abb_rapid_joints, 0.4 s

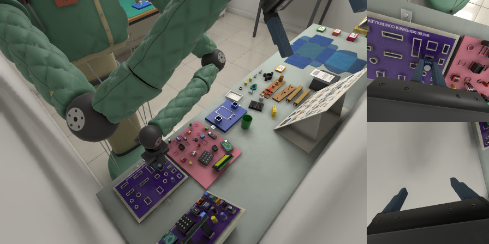R joints 67 -4 -49 93 -4 -116 -41, 863 151 1493, 78 -27 -57, -58 4 -81, 110. L joints 35 25 -77 105 38 -90 80, 533 -34 836, 0 0 -100, -9 100 0, 21. Torso joints 945. Camera 982 -190 1649, -53 37 -76, 63 78 -6
T_ROB_R: MoveAbsJ [67.1,-4.4,-48.7,92.9,-4.0,-116.3,-40.8], vmax, fine, tool0;
T_ROB_R: g_MoveTo 110.0;
T_ROB_L: MoveAbsJ [34.7,24.9,-77.1,105.0,38.5,-89.5,79.6], vmax, fine, tool0;
T_ROB_L: g_MoveTo 21.3;
Set_torso [944.6];

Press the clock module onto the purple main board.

T_ROB_L: MoveAbsJ [34.4,25.0,-77.2,104.6,38.2,-89.0,79.4], vmax, fine, tool0;
T_ROB_L: g_MoveTo 0.0;
